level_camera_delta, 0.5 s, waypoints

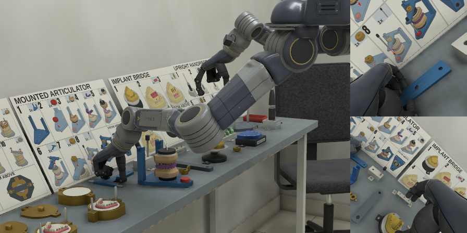R 113 283 1820, 0 100 0, -89 0 45, 68, tips 15 5 124, 23 88 125, 6 88 125, -10 41 66, -21 40 59. L -198 523 1658, 0 100 0, 82 0 -57, 13, tips 17 -27 107, 18 -67 109, 6 -43 74, -10 -40 66, -22 -39 60. Base. Camera 521, 0 19 98, 100 2 0

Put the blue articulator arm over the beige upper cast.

R500500500500500500501t500500500m500500500l500500500 L500490500500506500487t501488494i502515493m500500494r500500495l502499496 B500500500
